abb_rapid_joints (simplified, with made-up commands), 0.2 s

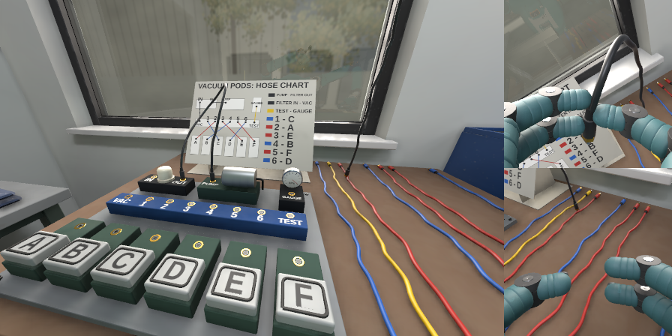R joints 53 119 -89 112 -133 -27 -47, 411 -485 164, 80 37 -47, 42 -91 -1, 25, tips 0 -22 129, 12 21 131, -12 21 130. L joints 113 17 -58 80 -140 79 -52, 568 -189 452, 86 -31 -41, -49 -75 -45, 3, tips 0 12 129, 12 -6 132, -12 -9 130. Torso joints 481. Base. Head 0 23. Camera 201 0 252, 92 0 -39, 0 -100 0
T_ROB_R: MoveAbsJ [52.5,119.5,-88.7,111.9,-133.1,-27.1,-47.5], v10, fine, tool0;
T_ROB_R: g_MoveTo 25.2;
T_ROB_R: Set_thumb [0.0,-21.8,129.2];
T_ROB_R: Set_index [11.5,20.6,130.6];
T_ROB_R: Set_middle [-11.5,20.5,130.5];
T_ROB_L: MoveAbsJ [112.9,17.1,-58.4,79.7,-139.8,78.8,-52.5], v10, fine, tool0;
T_ROB_L: g_MoveTo 2.5;
T_ROB_L: Set_thumb [0.0,12.2,129.2];
T_ROB_L: Set_index [11.5,-5.6,131.7];
T_ROB_L: Set_middle [-11.5,-9.2,130.3];
Set_torso [480.8];
Set_base [0.0,0.0,0.0];
Set_head [0.0,23.1];

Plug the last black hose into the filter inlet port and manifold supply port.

T_ROB_R: g_MoveTo 25.4;
T_ROB_R: Set_thumb [0.0,-22.3,129.6];
T_ROB_R: Set_middle [-11.5,20.6,130.0];
T_ROB_L: MoveAbsJ [113.5,17.2,-58.0,79.2,-139.2,78.9,-52.9], v40, fine, tool0;
T_ROB_L: g_MoveTo 0.0;
T_ROB_L: Set_thumb [0.0,3.8,124.4];
T_ROB_L: Set_index [11.5,2.4,126.9];
T_ROB_L: Set_middle [-11.5,-4.0,127.7];
